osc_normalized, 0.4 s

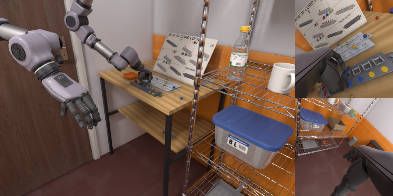R 167 -270 969, 0 0 -100, 100 0 0, 96, tips 15 -12 123, 26 105 124, 5 106 125, -16 106 122, -40 102 103. L 147 333 828, 1 0 -100, -37 -93 0, 0, tips 15 -35 109, 22 -56 110, 5 -45 66, -12 -41 59, -27 -39 54. Base. Camera 524 -649 1273, -31 83 -45, 94 34 -1

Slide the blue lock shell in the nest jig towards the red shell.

[0.000, 0.000, 0.000, 0.000, 0.000, 0.000, -1.00, 0.000, 0.000, 0.000, 0.000, 0.000, 0.000, 0.000, 0.000, 0.000, 0.000, 0.000, 0.000, 0.000, 0.000, 0.000, -0.001, 0.000, -0.059, 0.000, 0.000, 0.000, 1.00, 0.000, 0.000, 0.000, 0.000, 0.000, 0.000, 0.000, 0.000, 0.000, 0.000, 0.000, 0.000, 0.000, 0.000, 0.000, 0.000, 0.000, 0.000]
